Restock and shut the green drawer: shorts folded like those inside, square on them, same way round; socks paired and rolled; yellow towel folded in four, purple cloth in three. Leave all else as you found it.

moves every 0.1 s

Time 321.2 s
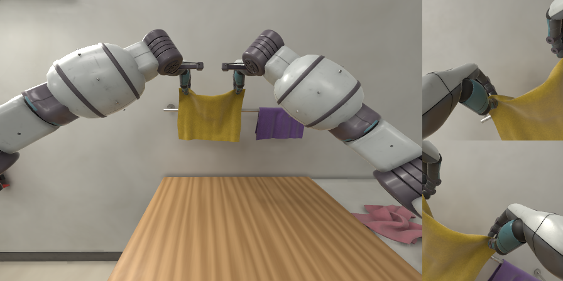C518 R531496424500574567501433574000t521549652i530570654m506570653e608542316 L473495424500574567500567426002t522452652i530429654m506429653e386526312 E500518

hold
hold
hold
hold
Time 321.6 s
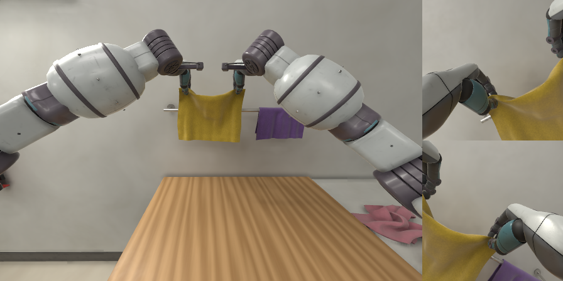C518 R531496424500574567501433574000t521549652i530570654m506570653e608542316 L473495424500574567500567426002t522452652i530429654m506429653e386526312 E500518

hold
hold
hold
hold
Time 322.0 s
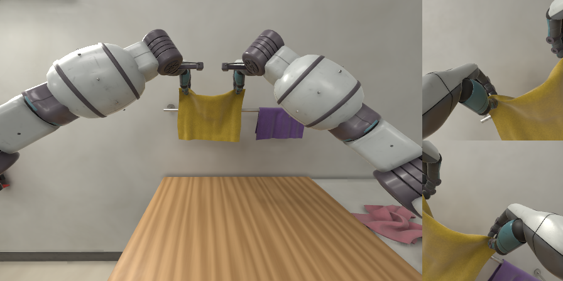C518 R531496424500574567501433574000t521549652i530570654m506570653e608542316 L473495424500574567500567426002t522452652i530429654m506429653e386526312 E500518

R500493491499500500500 L500494491499500500500
R501487482498500500500 L500488482498500500500
R501484476497500500500 L500484477497500500500
R501486476497500500500 L500486477497500500500
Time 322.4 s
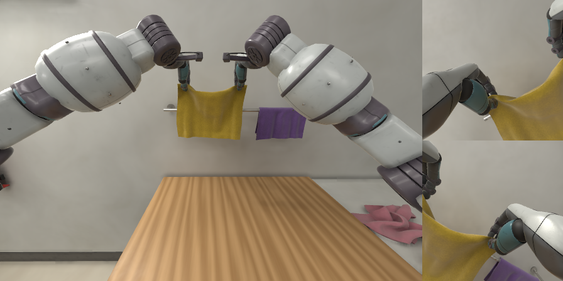C518 R531491417500576565501435576000t521549652i530570654m506570653e608539316 L473491417501576565500565424002t522452652i530429654m506429653e385524311 E500518

R501489478497500500500 L499489479497500501500e495488494
R501492481496500500500 L499491481497500501500
R501493481496500500500e505489496 L499492481497500500500
R501494481497500500500 L499495480496500500500
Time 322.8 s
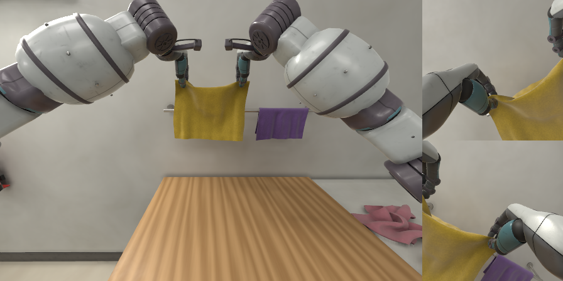C518 R531489408500579561501439579000t521549652i530570654m506570653e610537314 L472488409500579562500562421002t522452652i530429654m506429653e383521308 E500518

R501495480497500500500 L499495479497500500500
R499498480496500500500 L500497479497500500500
R499499480497500499500 L499499479497499500500
R499501480497499499500 L498501478497499500500
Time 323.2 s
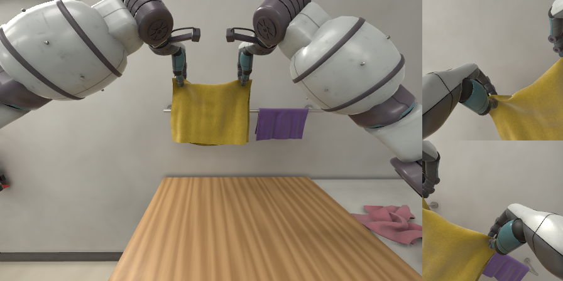C518 R531488399500581558500442581000t521549652i530570654m506570653e612535313 L472488399500581559500559419002t522452652i530429654m506429653e381519307 E500518

R499503479497499500500 L498503477497499500500
R498504478497499500500 L498503477497499500500e493495493
R497506479497499500500e505499497 L497505477497499500500
R497506482497499500500e507499496 L496506479497499500500
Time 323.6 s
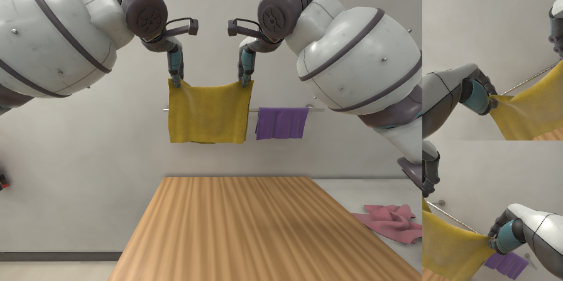C518 R530490390499583556499444583000t521549652i530570654m506570653e614534312 L471489389499583556502556417002t522452652i530429654m506429653e377518304 E500518

R497506486497499500500 L496506483497499500500
R496509491497498500500 L496509487496498500500
R495511498496496500500 L495511492496497500500
R494514503495495499500 L494514495495496500500
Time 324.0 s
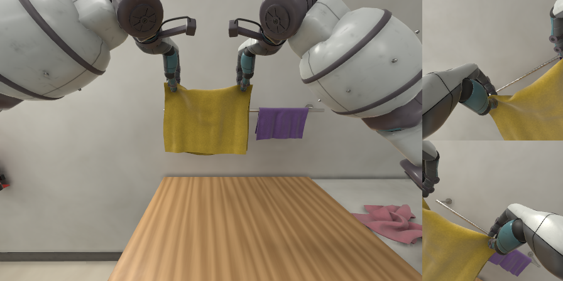C518 R528494387497586552495448585000t521549652i530570654m506570653e615535312 L469493384498585552505552415002t522452652i530429654m506429653e375518303 E500518

R492517506495494499500 L492518496495495500500
R489521507495494499500 L490521496495495500500
R487524508495494500500 L489524496495495499500
R485527510495494499500 L488527496495495499500e492508496
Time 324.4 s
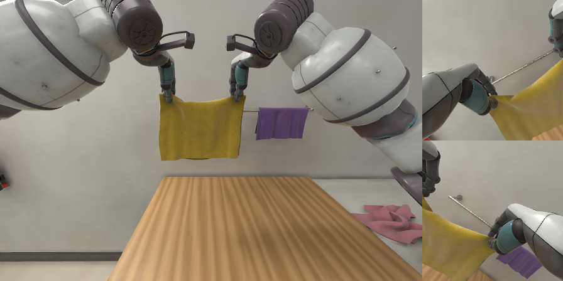C518 R523504390494589545487455588000t521549652i530570654m506570653e613540313 L464503382495589545511546412002t522452652i530429654m506429653e373521302 E500518

R485529512495493499500 L487529497495495500500
R486528511496494500500 L488527498495496500500
R491518507498496500500 L493518499
R497506503499499500500 L498506499
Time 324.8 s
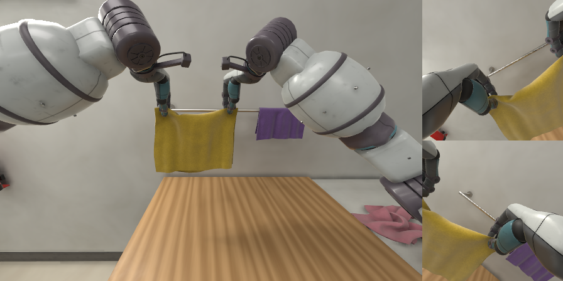C518 R518513393492591540480459589000t521549652i530570654m506570653e611546314 L460512381494591541516541410002t522452652i530429653m506429653e370526300 E500518

R500499499
hold
hold
hold
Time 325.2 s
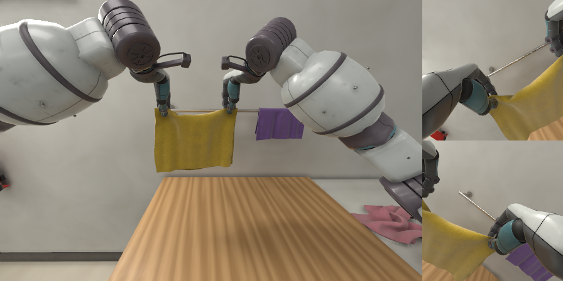C518 R518513393492591540480460589000t521549652i530570654m506570653e611546315 L460512381494591541516541410002t522452652i530429653m506429653e370526300 E500518

R500501502
L500500501
L500500501
R500500500
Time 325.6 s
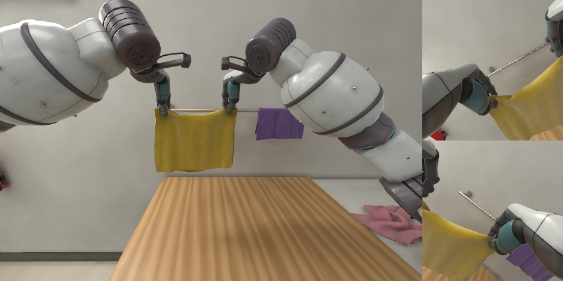C518 R518513394492591540480460589000t521549652i530570654m506570653e611546315 L460513381494591541515541410002t522452652i530429653m506429653e370526300 E500518

hold
hold
hold
R493512505498497500500 L494512499498498500500
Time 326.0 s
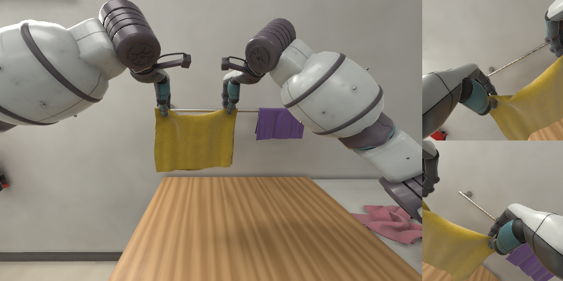C518 R518514394492592539480460589000t521549652i530570654m506570653e611546315 L460513381493591540516541410002t522452652i530429653m506429653e370526300 E500518

R487524511496494499500e495509503 L489524499496496499500
R483529515495494499500 L487529500495495499500e492509495
R484526515496494499500 L487526501495495499500
R485524512497494499500 L489523500496495500500
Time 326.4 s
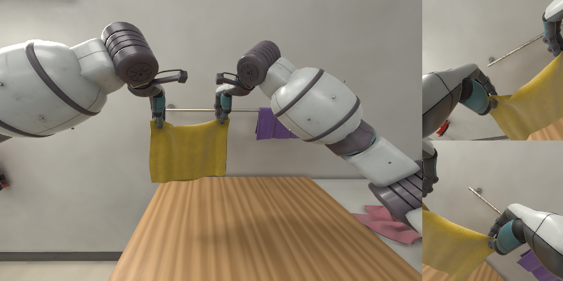C518 R512524399490594533472466590000t521549652i530570654m506570653e608550316 L455523381492594534522535409002t522452652i530429653m506429653e367529298 E500518

R487523511498495499500 L490523500497495500500
R487521512498495499500 L490521501498496499500
R486522514498495499500 L489521503498496499500
R484522514498495499500 L489522504497496499500
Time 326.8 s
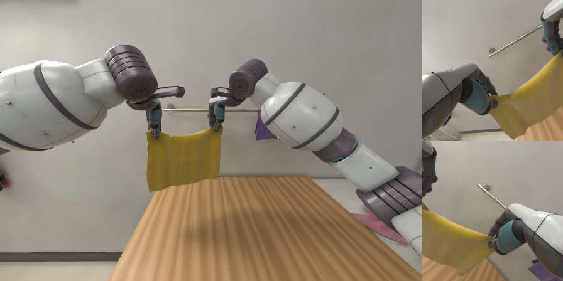C518 R505535405489595528464470588000t522550652i530570654m506570653e603555318 L450534382491595530529531409002t522452652i530429653m506429653e365534298 E500518

R485522515498495499500t501510497 L490521504497496499500e496506497
R486521515498495499500 L490521505498496499500e497505497
R486520515498495500500 L490520505498495500500
R486519516499495500500i500491497 L490520506498495499500
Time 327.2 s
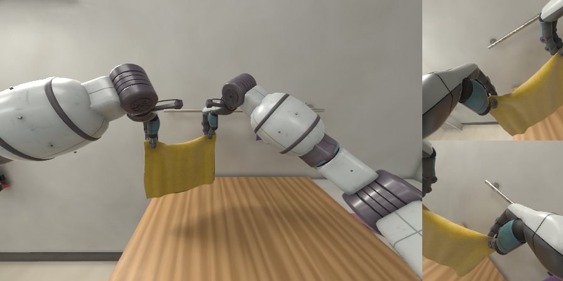C518 R499544411488596524457473586000t521550652i530570654m506570653e598558321 L446543384490596526535528411002t522452652i530429653m506429653e364538297 E500518

R485521517499495499500 L490520507498496499500
R485521517498495499500 L489520508498496499500
R485520517498495499500 L489519509498496499500
R485519518498495499500 L490520509498496499500
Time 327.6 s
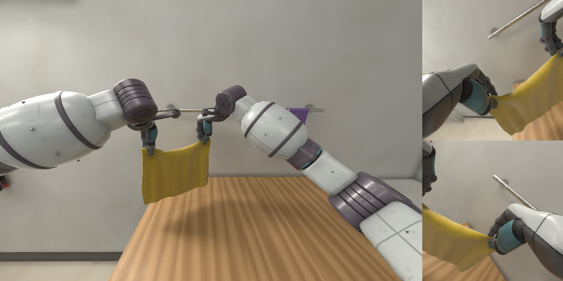C518 R492553418489597520450477583000t522550652i530570654m506570653e591561323 L441552387491597522541524412002t522452652i530429653m506429653e363542296 E500518

R485518519499495499500t501511496 L491519509498496500500e501505501
R485518519499495499500e482500506 L491518510498496500500e500504500
R485518519499495499500 L491518512498496499500e502505502
R485517520498495499500 L491518512498496499500e502506502
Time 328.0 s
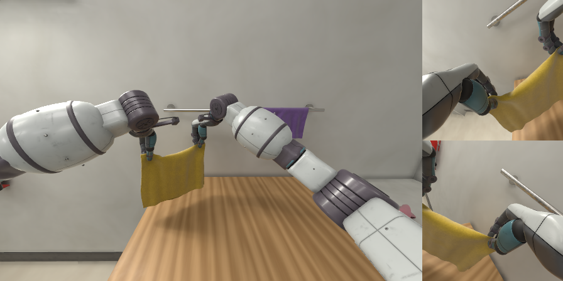C518 R486560427489598517443480580000t522550652i530570654m506570653e582561325 L437559392490598518546521414002t521452652i530429653m506429653e363544296 E500518

R484518520498495499500 L490518513498496499500
R484517521499495499500 L490517513498496499500
R485516520499495499500 L491515513498496499500
R491509512 L495509508
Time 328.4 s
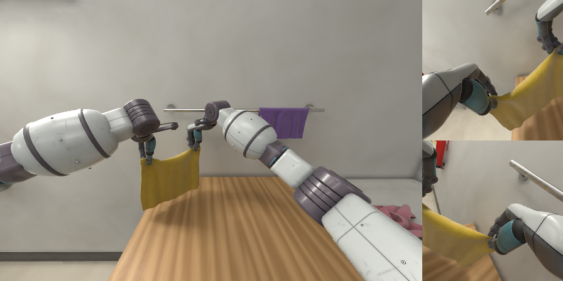C518 R479568435489599512437483576000t522550652i530570654m506570653e571560328 L434566397491599514552517416002t521452652i530429653m506429653e364547297 E500518

L498504502500499500500
hold
hold
R500500500 L501499500
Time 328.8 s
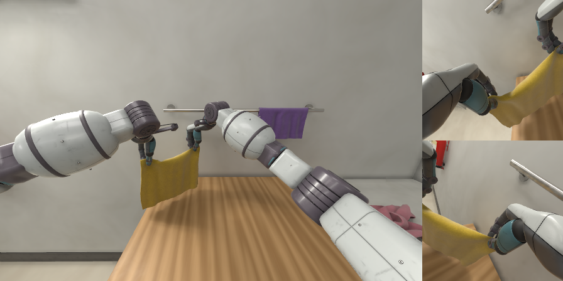C518 R479567435489599513437483576000t522550652i530570654m506570653e569560328 L433567397491598515552517416002t521452652i530429653m506429653e364548298 E500518

L500500501
hold
E500503
E500520
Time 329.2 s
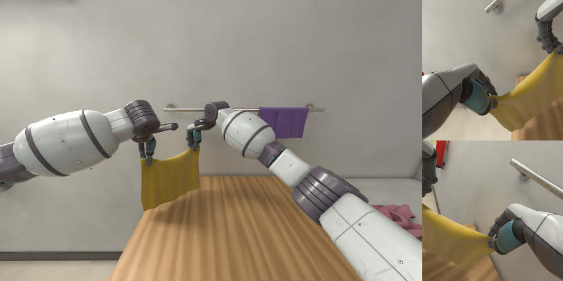C518 R479568435489599513437483576000t522550652i530570654m506570653e569560328 L433566397491598515552517416002t521452652i530429653m506429653e364548298 E500518

E500546
E500567
E500568
E500548
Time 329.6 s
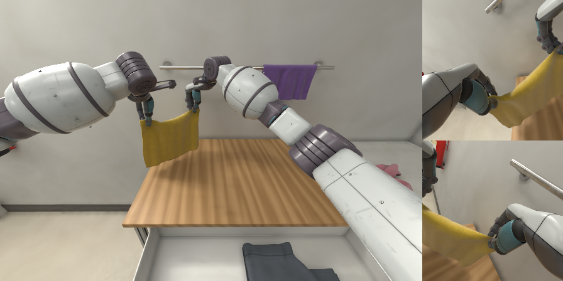C533 R479562437489599513437483576000t522550652i530570654m506570653e569554329 L433561398491598515552517416002t521452652i530429653m506429653e364542299 E500533

hold
hold
hold
hold
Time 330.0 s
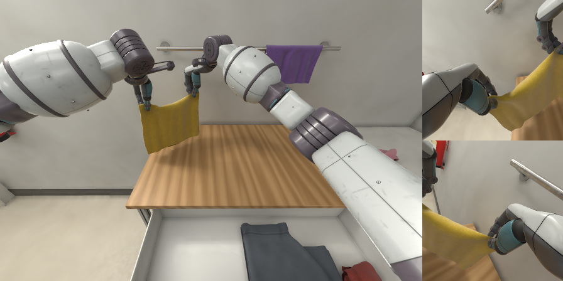C536 R479561437489599513437483576000t522550652i530570654m506570653e569553330 L433560399491598515552517416002t521452652i530429653m506429653e364541299 E500536

hold
hold
hold
R502504500 L501504500
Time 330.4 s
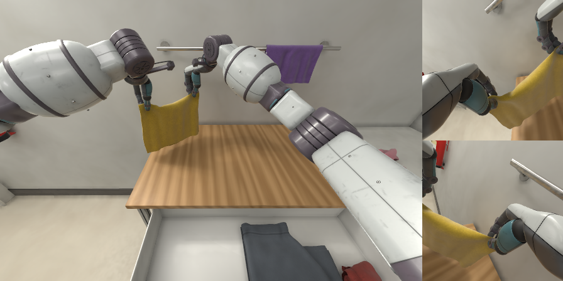C536 R479561437489599513437483576000t522550652i530570654m506570653e569553330 L433560399491598515552517416002t521452652i530429653m506429653e364541299 E500536

R503508500 L503508499
R505510500 L504510499
R505510500 L504509500
R506510500 L505509500
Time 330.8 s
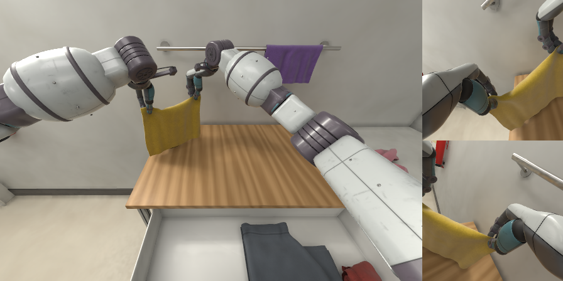C536 R481565437489599513437483576000t522550652i530570654m506570653e571556329 L435564399491598515552517416002t521452652i530429653m506429653e365543299 E500536

R505509499 L506509499
R506508499 L506509499
R506508499 L506509498e501501501
R507509498501500501500 L507508496501500500500
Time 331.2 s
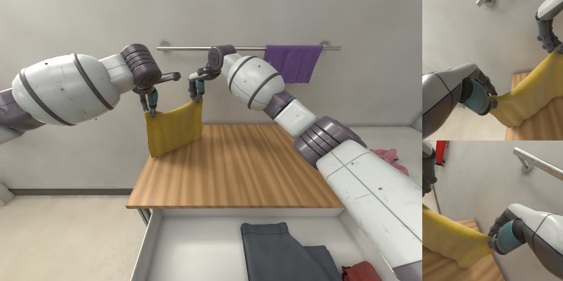C536 R483569437489598514437483576000t522550652i530570654m506570653e573558328 L437568398491598515552518416002t521452652i530429653m506429653e365544300 E500536

R508508495502500502500 L507507494
R510507490502500502500 L509508491501500501500
R510507487502500502500 L510507488
R510508486502500502500 L510507487501500501500
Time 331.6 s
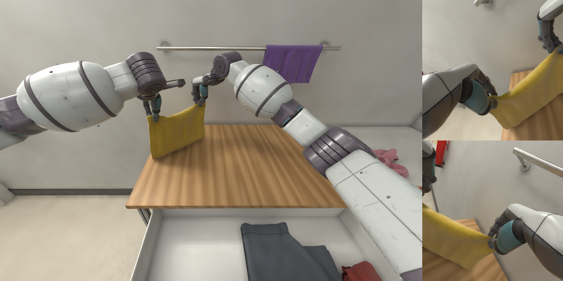C536 R487572432486598517438478575000t522550652i530570654m506570653e581564326 L441571394490598517552520417002t521452652i530429653m506429653e366546300 E500536

R510508486502499502500e522512491 L510508487501500501500
R509510487502499502500e521511491 L509510487501500501500
R510512488501500502500 L510512488501500501500
R510514488501500502500 L510513489
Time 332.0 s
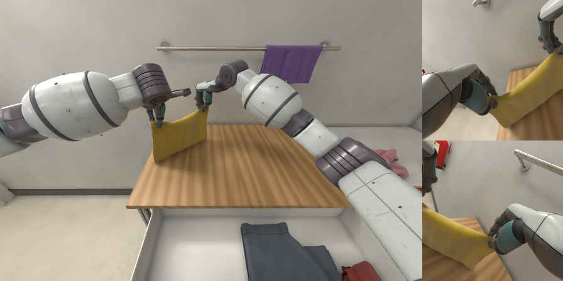C536 R491577427484597520438474574000t522550652i530571654m506570653e590570322 L445576389489598519551522417002t521452652i530429653m506429653e366548300 E500536

R510513489501500502500 L510514489
R510515488501500502500 L510514488501500501500
R510515488 L510515488e501503501
R510516488502499501500 L510515488e503504502
